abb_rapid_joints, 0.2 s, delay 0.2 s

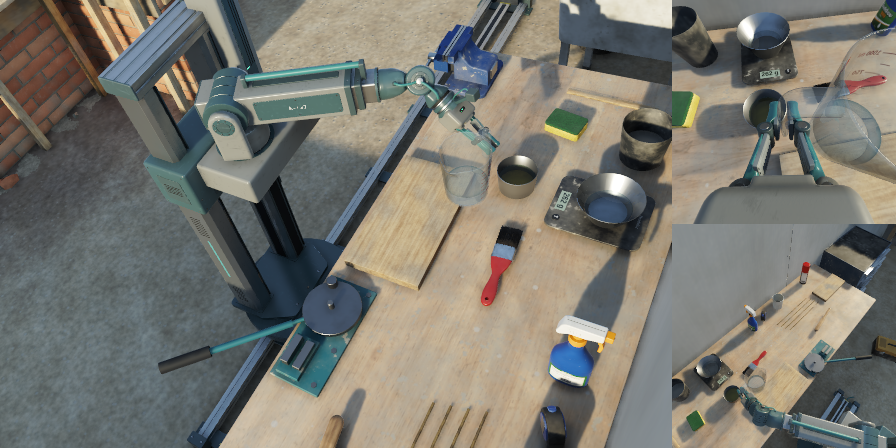R joints -26 91 3 16 -38 -49 48, 664 179 1045, 81 -12 -58, -14 -99 2, 8. Torso joints 679. Camera 1028 -808 2161, -42 45 -78, 86 48 -18
MoveAbsJ [-25.8,91.0,2.7,15.5,-38.0,-48.6,47.9], vmax, fine, tool0;
g_MoveTo 8.2;
Set_torso [679.2];

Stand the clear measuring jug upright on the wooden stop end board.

MoveAbsJ [-27.9,90.1,7.5,20.3,-50.6,-63.5,66.8], vmax, fine, tool0;
g_MoveTo 0.1;
